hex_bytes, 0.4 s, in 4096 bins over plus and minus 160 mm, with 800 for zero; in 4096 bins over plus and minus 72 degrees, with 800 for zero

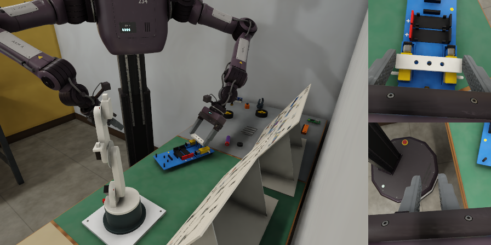R -254 399 763, 42 76 49, 75 1 -66, 23. L 61 469 792, -55 77 -33, -51 0 86, 91. Base. Camera 546, 0 45 89, 100 0 0

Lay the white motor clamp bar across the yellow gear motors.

800800800800800800CAD7BA805852800800800421800800800
